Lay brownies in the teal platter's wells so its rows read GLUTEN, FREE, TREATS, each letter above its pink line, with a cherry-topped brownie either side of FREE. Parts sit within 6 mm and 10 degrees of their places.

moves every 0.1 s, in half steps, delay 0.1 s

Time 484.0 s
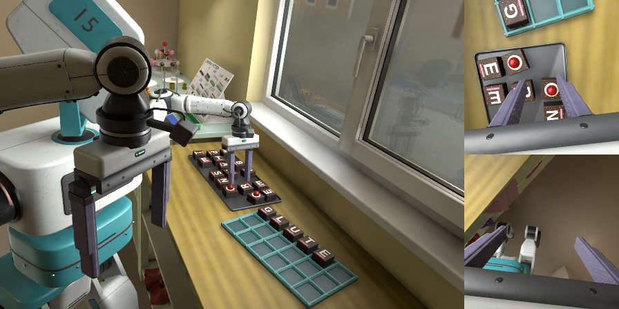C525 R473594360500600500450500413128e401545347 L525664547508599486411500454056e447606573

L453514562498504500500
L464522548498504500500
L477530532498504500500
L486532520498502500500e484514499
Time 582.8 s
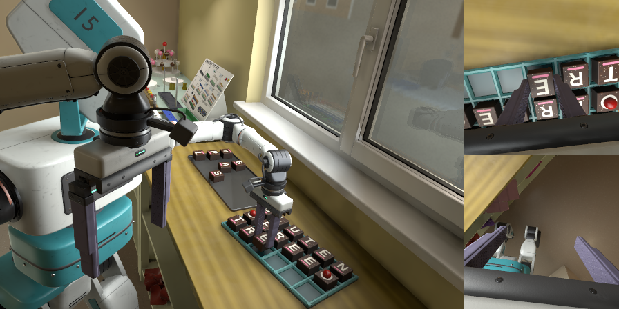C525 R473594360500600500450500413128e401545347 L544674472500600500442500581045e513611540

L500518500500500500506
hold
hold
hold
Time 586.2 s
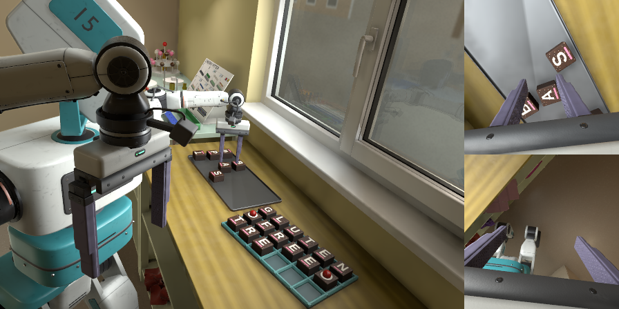C525 R473593360500600500450500413128e401545346 L516665589500600499400500493054e443605573

L492532541502480500500
L497532526502484500500
L498530512502490498500
L500524502502494498500
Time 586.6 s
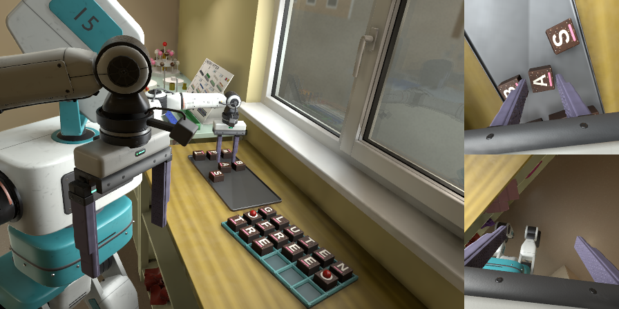C525 R473593360500600500450500413128e401545347 L514672598500600499403499477054e443606573

L500516498500498500500
L500508500
L500504500500500500500
hold
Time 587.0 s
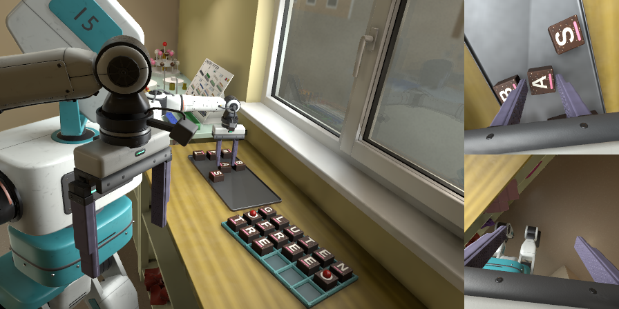C525 R473594360500600500450500413128e401545347 L513675599500600500403500475054e443607573

hold
hold
L500506500
L500512500500500500495
L500512500
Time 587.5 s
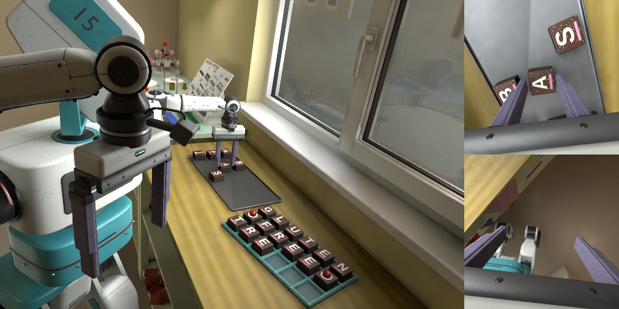C525 R473594360500600500450500413128e401545347 L513676599500600500403500475054e443607573

L500508500
hold
L500502500
hold
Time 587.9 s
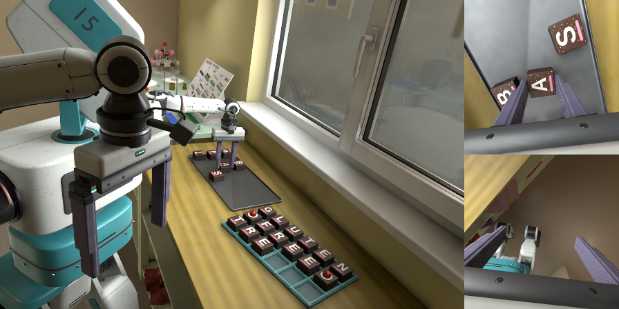C525 R473594360500600500450500413128e401545347 L513678599500600500403500475049e443607573

hold
hold
hold
L500500500500500500497
L500500500500500500496
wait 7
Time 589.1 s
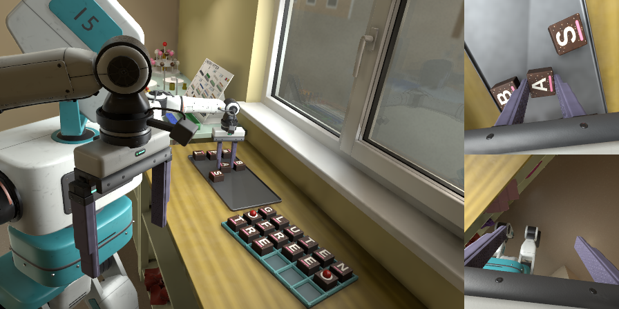C525 R473594360500600500450500413128e401545347 L513678599500600500403500475045e443607573

hold
L500490500
L500478500
L500460500
L500448498e502494500
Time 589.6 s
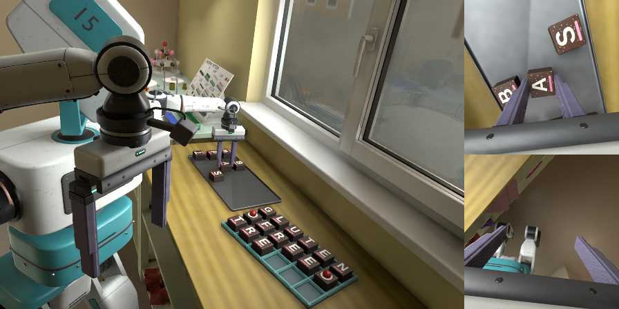C525 R473593360500600500450500413128e401545347 L513676599500600500403500475045e443607573

Re500500500 L504450489500498500500e502494500
L507460475
L514472452500496500500
L521482429500494500500
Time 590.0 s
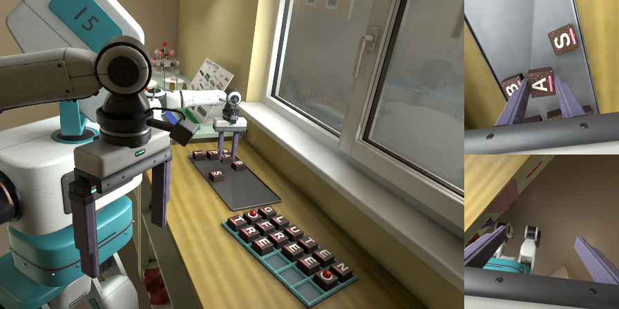C525 R473594360500600500450500413128e401545347 L514666596500600500403500474045e443605573

L525492409500492500500
L529498400500492500500e516506501
L530500396498492500500
L530500394498494500500
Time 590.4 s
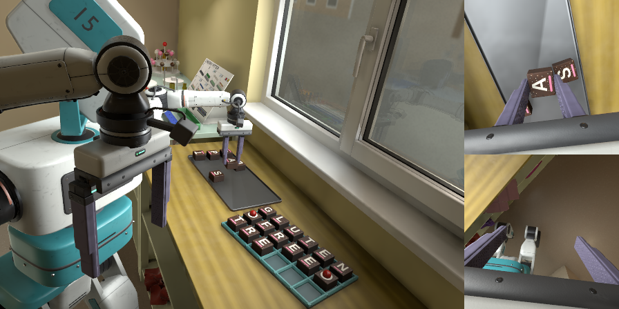C525 R473594360500600500450500413128e401545347 L519663578500600501405501469045e445604573

L530500394498494500500
L530500394498492502500
L530500396498492502500
L530500396498492500500e565508493
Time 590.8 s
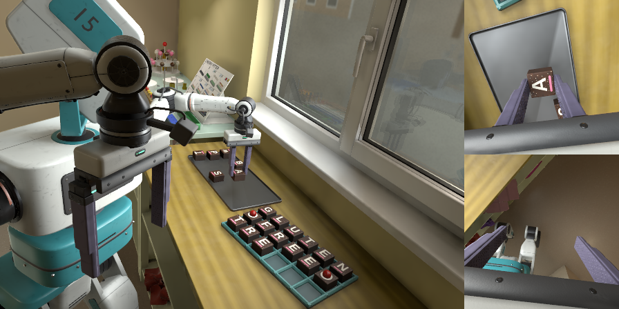C525 R473593360500600500450500413128e401545347 L526664555500600500407500464045e453603573

L530500396498492500500e569514490
L530498396500492500500
L530500396500492500500
L530500396498494500500
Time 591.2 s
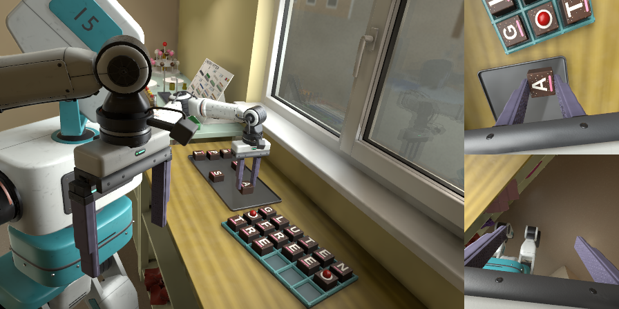C525 R473593360500600500450500413128e401545347 L533663532500600500409500458045e469605571

L530500396498494500500
L530498394498492500500
L530500394498492500500
L530500396500492500500
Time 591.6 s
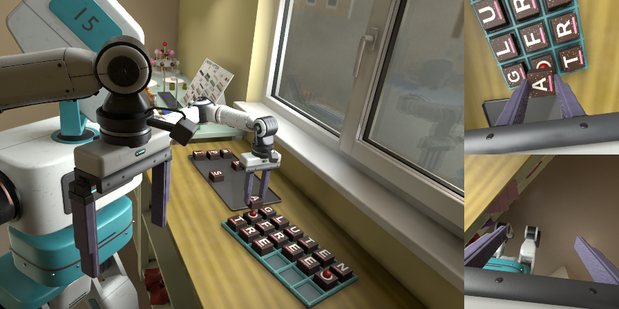C525 R473593360500600500450500413128e401545347 L539663509500600500411500454045e488607563

L531500396500492498500
L531500396498494498500
L530502396498494500500
L529504398498492500500
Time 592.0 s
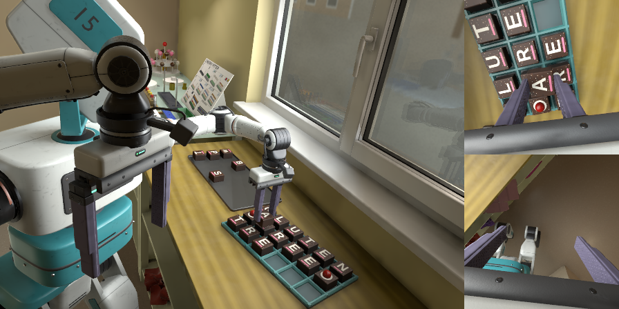C525 R473594360500600500450500413128e401545347 L546664486500600500414500449045e506609548

L528510406500492500500e553504423
L523516417500494498500e541502431
L519518437498494498500e527504448
L514518454498494500500
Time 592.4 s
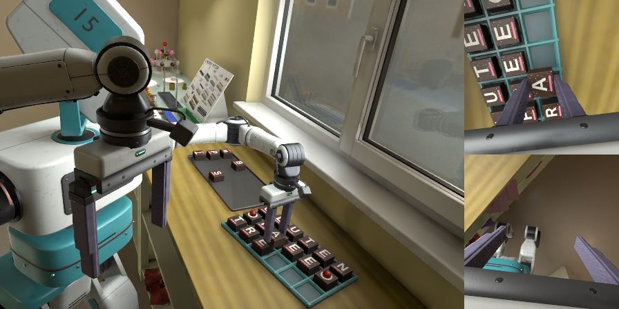C525 R473594360500600500450500413128e401545347 L551666465499600501417500444045e518610531

L508514473
L503508486
hold
hold
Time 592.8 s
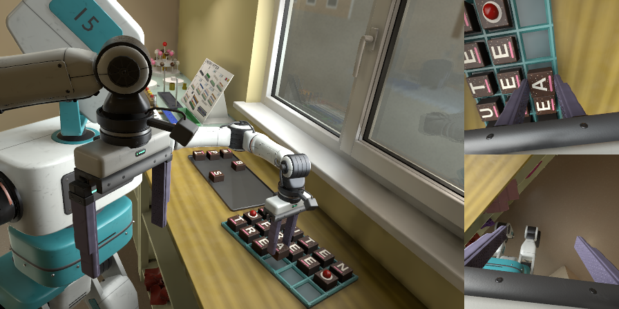C525 R473594360500600500450500413128e401545347 L553669458499600500419500442045e521611525

hold
hold
L502510502500500498500
L502520502
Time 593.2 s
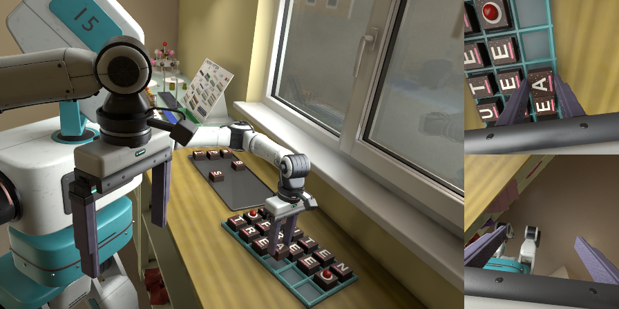C525 R473594360500600500450500413128e401545347 L553669458500600500419500442045e521611525

L500532502
L500536502
L500528500
L500516500498500500506
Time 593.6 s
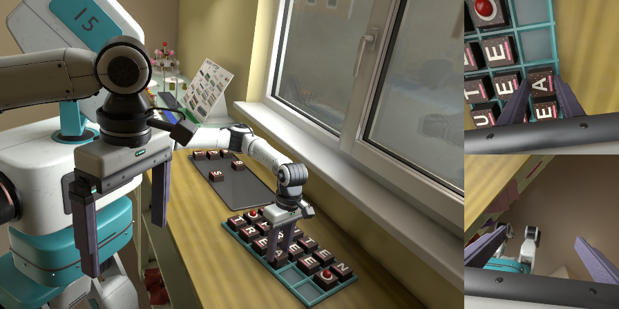C525 R473594360500600500450500413128e401545347 L554676459500600500419501442045e520614526

L500508500
L500502500
hold
hold
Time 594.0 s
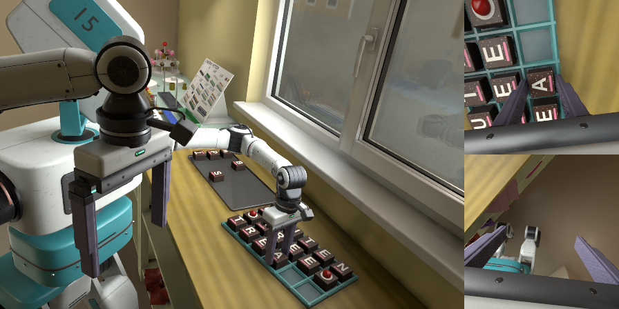C525 R473594360500600500450500413128e401545347 L554678459501600499419500442051e520615526

hold
L500490500
L500478500
L500464502500498500500
L496454509500496500505
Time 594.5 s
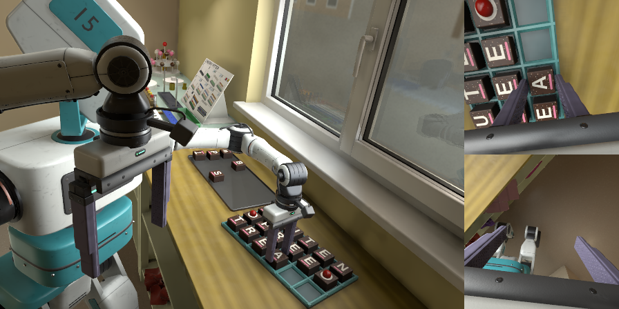C525 R473594360500600500450500413128e401545347 L554674459500600499419500442051e520614526

L488454526502492500500
L481462545502488500500
L472474566500484500500
L464484585500482500500
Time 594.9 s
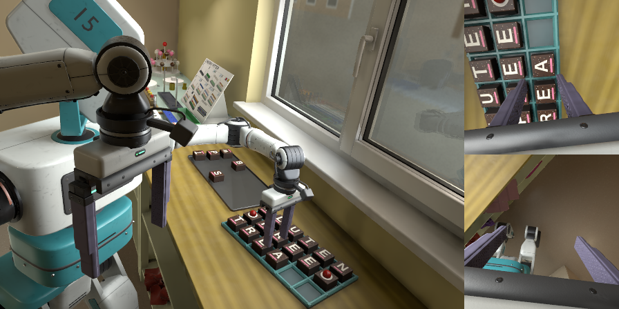C525 R473594360500600500450500413128e401545347 L551665466501600500423501436056e518611531

L460494596500480502500
L458498597500478502500
L458500597502478502500
L457502599502480502500
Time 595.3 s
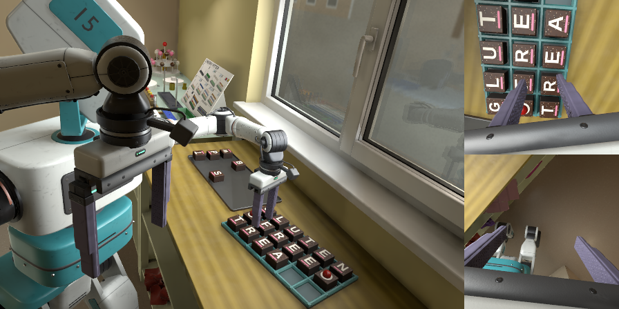C525 R473594360500600500450500413128e401545347 L542664487501600499434500425056e506609549

L457500599500480502500
L457500599500478500500
L458500597502478500500e403488554
L458500597502480502500e406496542
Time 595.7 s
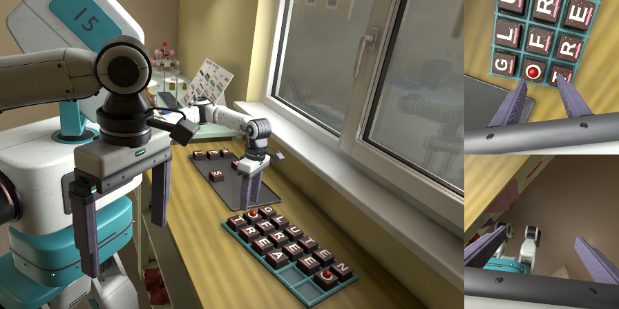C525 R473594360500600500450500413128e401545347 L532664508501600500447500415056e486606564

L460500598502480502500e401492535
L459500600502480500500e401492527
L457500599502478500500
L457500599500478502500
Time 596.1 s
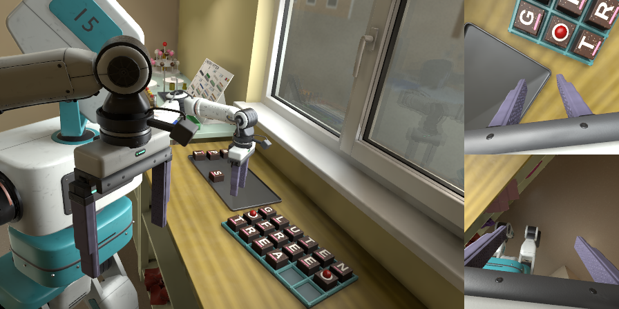C525 R473593360500600500450500413128e401545347 L523664530501600500461500408056e464604572

L457500599500480502500
L459500600502480500500e418502500
L460500598502480500500
L460500598502478500500
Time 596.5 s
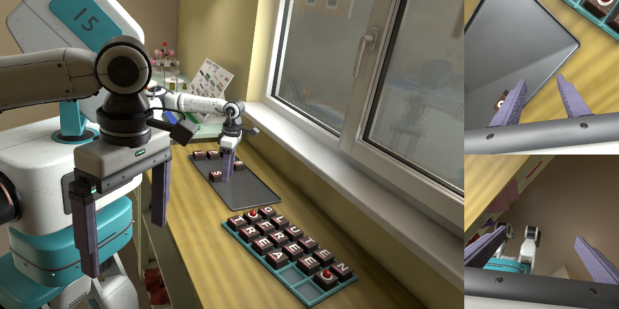C525 R473593360500600500450500413128e401545347 L514664552500600500476500403056e444604573

L457500599502478500500
L459500600502480500500e453502490
L459500600500480500500e463504490
L460500598500478500500e469502492
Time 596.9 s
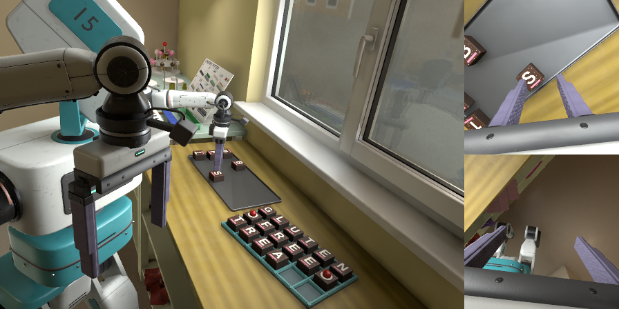C525 R473594360500600500450500413128e401545347 L505664573500600500492500400056e431603571

L457500599502478500500e475498493
L457500599502480500500e483498494
L459500600502480500500e494502499
L460500598502478500500
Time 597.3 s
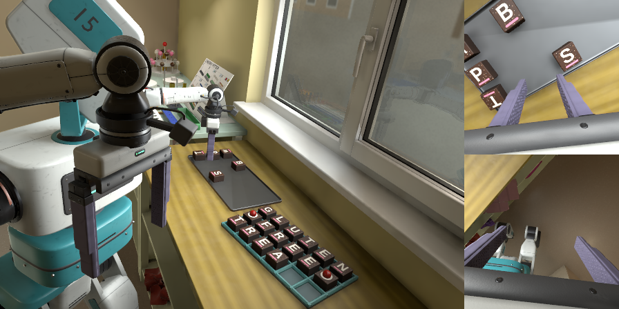C525 R473594360500600500450500413128e401545347 L495664595500600499508499400056e425604569

L460506594502478500500
L463512588502480502500
L471518574502480502500
L478526559502480500500
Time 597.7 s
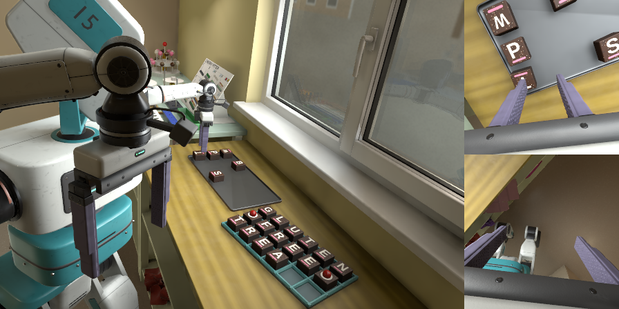C525 R473594360500600500450500413128e401544346 L487666615500600499524499403056e427603570

L484532540502482500500
L491532523502486500500e504522501
L498530512502492500500e498520498
L499524504502496500500
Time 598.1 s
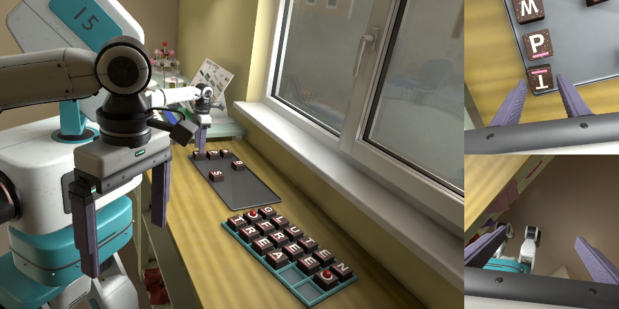C525 R473594360500600500450500413128e401545346 L484672622500600499535500406056e429606571

L500516500
L502510500
hold
hold
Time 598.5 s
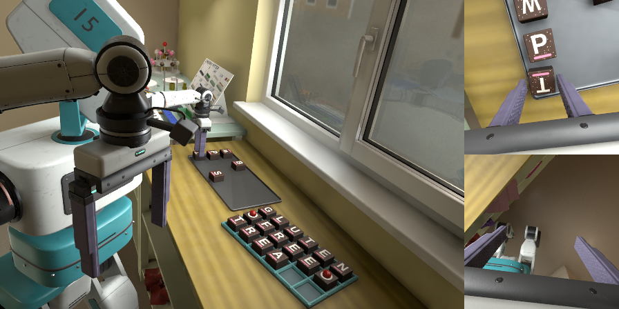C525 R473593360500600500450500413128e401545347 L484676622499600500536500407056e430608571

hold
L500506498500500498500
L500510498500500498492
L500512498
L500508500
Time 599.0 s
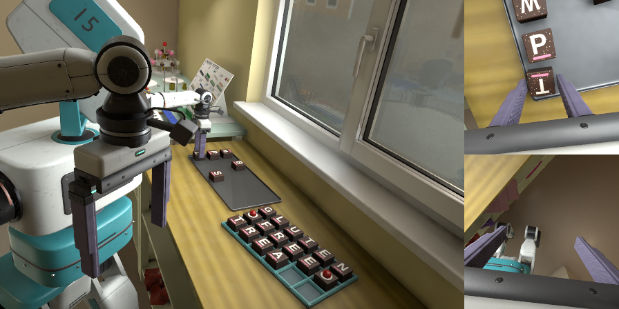C525 R473593360500600500450500413128e401545347 L484677622500600500536500407056e429608571

L500504500
hold
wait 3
L500500500500500500497
L500500500500500500496
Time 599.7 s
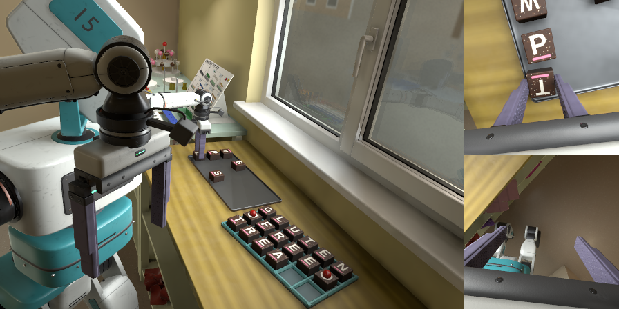C525 R473594360500600500450500413128e401545347 L484678622500600500536500407048e429609571

hold
hold
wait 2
L500490500
L500478500
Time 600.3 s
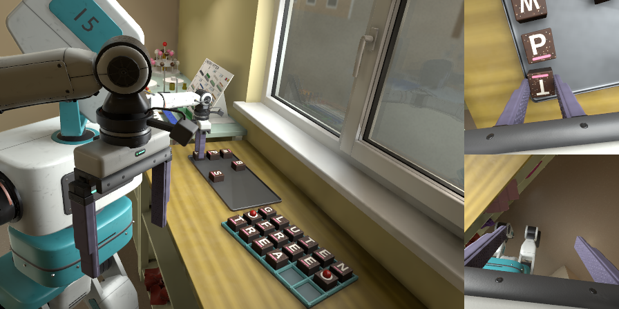C525 R473594360500600500450500413128e401545347 L484678622500600500536500407044e429609571

L500460500
L500448498498502500500
L504450493498506500500
L510460480500512500500
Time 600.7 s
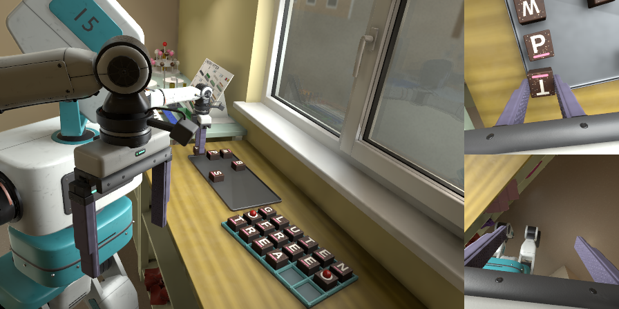C525 R473593360500600500450500413128e401545347 L484670622500600500536500407044e429605570

L518472461500522500500e487498495
L524482444500530500500
L531492429500534500500
L535498419500536500500
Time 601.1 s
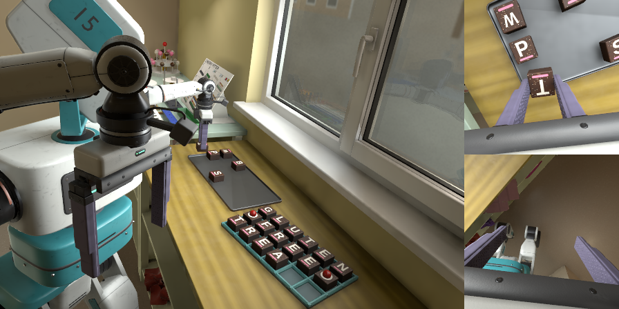C525 R473593360500600500450500413128e401545347 L488664614501600500521500402044e427603570

L538500416498538500500
L538500416498538500500
L538500416498538500500e511508504
L538500416500538500500e517510506
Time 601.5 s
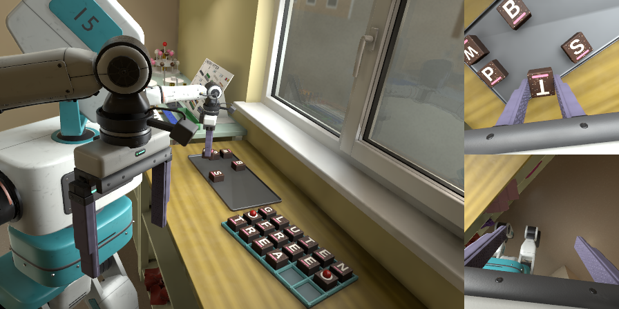C525 R473594360500600500450500413128e401545347 L495663596500600500493500400044e425603569

L538500416500538500500
L538500416498538502500
L538500416498538502500
L538500416498538500500e539504508
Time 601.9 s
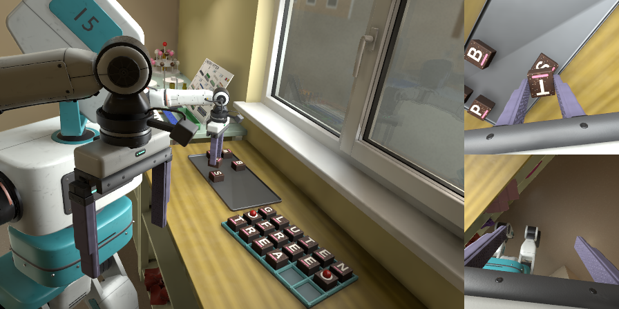C525 R473594360500600500450500413128e401545347 L504663578500600500464500407044e429603571

L538498416498538500500e543508509
L538498416498536500500e549502508
L538500416498536500500e554500507
L538502416500538500500e558502506
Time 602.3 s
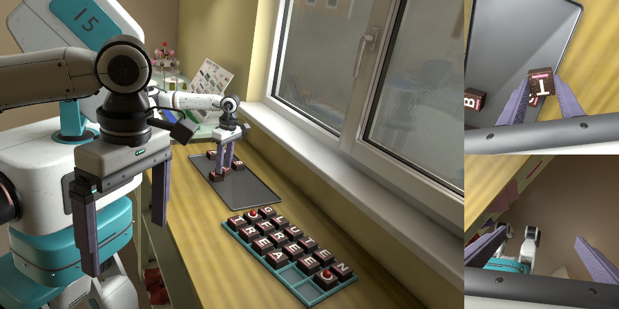C525 R473593360500600500450500413128e401545347 L512663560500600500440500420044e439604572

L538500414500538500500e567506503
L538500416498538500500
L538500416498538500500
L538500416500538500500
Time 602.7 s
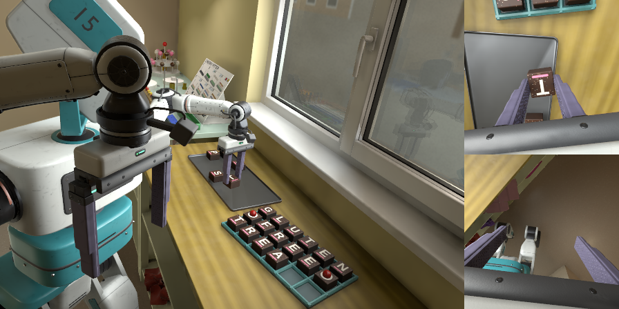C525 R473593360500600500450500413128e401545347 L520663541499600500419500441044e453604573

L538498416500536500500
L537498418498536500500
L537500418498538500500
L538500416498538500500
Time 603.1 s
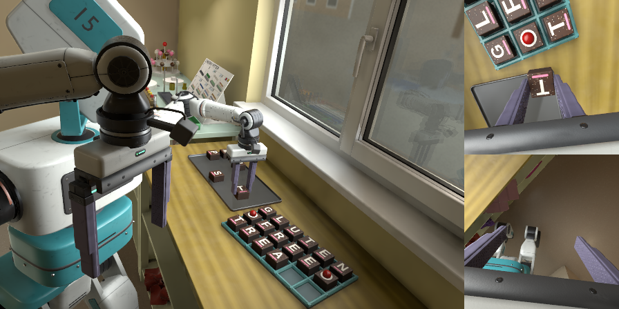C525 R473594360500600500450500413128e401545347 L529663523499600500406499466044e471605570

L538500416500538500500
L538500416500538498500
L538500416498538498500
L537498418498536500500
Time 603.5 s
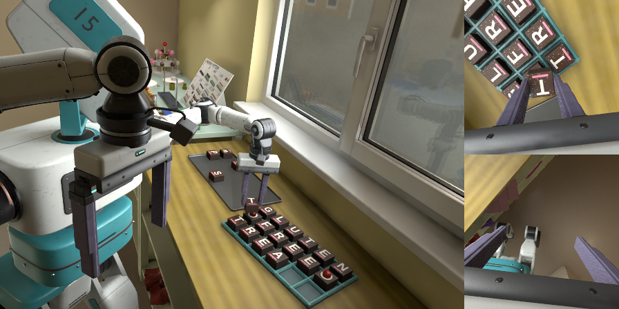C525 R473594360500600500450500413128e401545347 L538664502499600500400499498044e494607559

L538498416500536500500
L538500416500538498500
L538500416498538498500e560502435
L537498418498538500500e555498432
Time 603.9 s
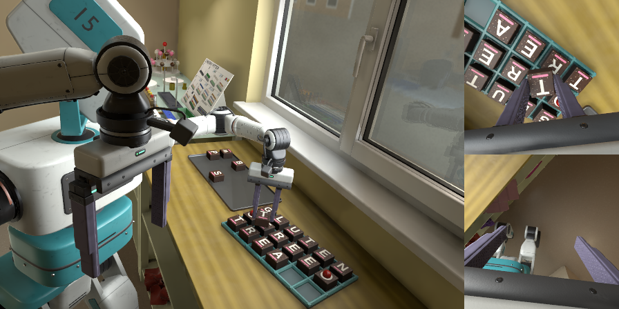C525 R473594360500600500450500413128e401545347 L545663486499600501403499523044e506609548

L540498416500538500500e552498427
L538500416500538498500
L538502416498536498500
L537506420498536500500
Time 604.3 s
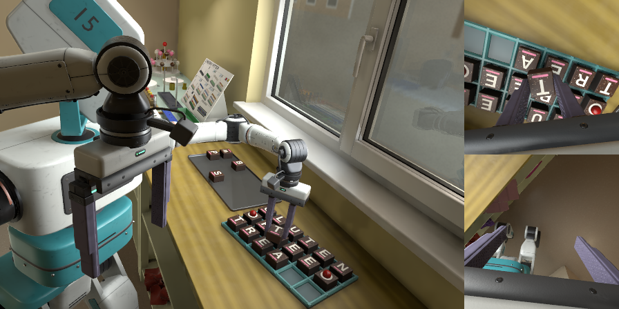C525 R473594360500600500450500413128e401545347 L553663467499600501413499550044e518609532

L534512425500538498500
L530516435500538498500
L523518448498532498500
L518518463498526500500
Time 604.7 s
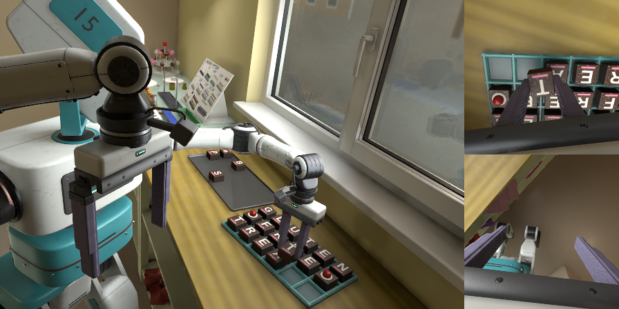C525 R473594360500600500450500413128e401545347 L561666451499600501431499572044e524610515

L510514480498518500500
L504508489500510498500
hold
hold
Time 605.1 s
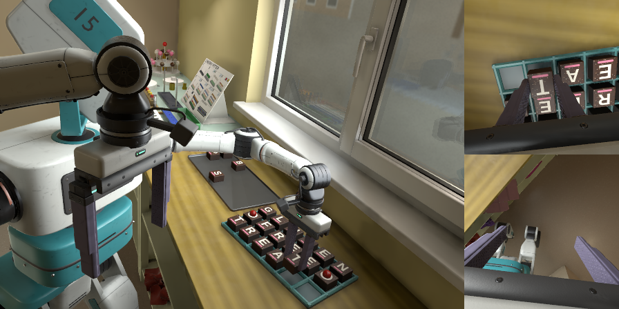C525 R473594360500600500450500413128e401545347 L563669446500600501442499581044e525611509

hold
hold
L500500500
L500506500498500500500
L500516500
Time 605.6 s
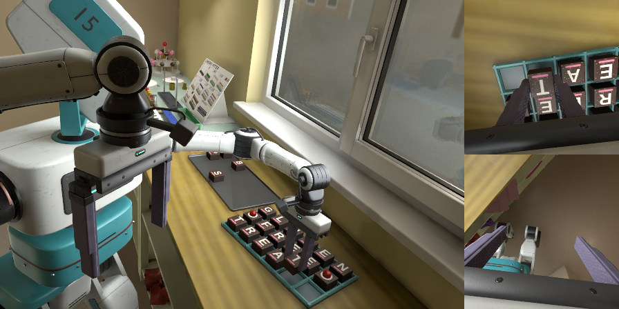C525 R473594360500600500450500413128e401545347 L563669445500600501442500581044e525611509

L500526500
L500534500
L500532500
L500522500
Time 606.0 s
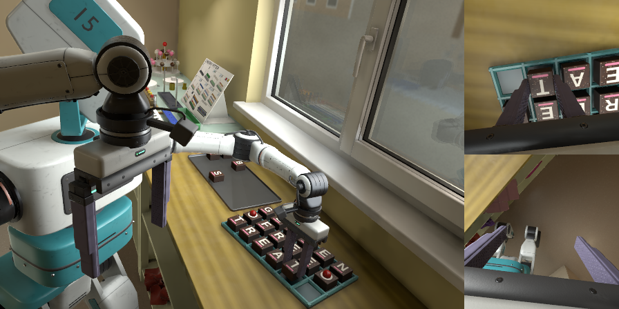C525 R473594360500600500450500413128e401545347 L563675445500600500442500582044e525613510

L500512500498498500507
hold
hold
hold
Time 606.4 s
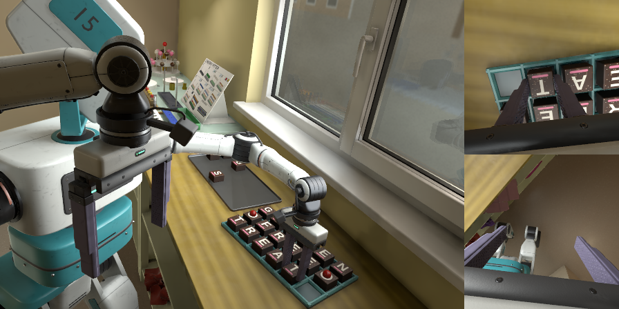C525 R473593360500600500450500413128e401545347 L563677445500600499441501581051e525614511

hold
hold
L500490500502500502500
L500478502
L500464502
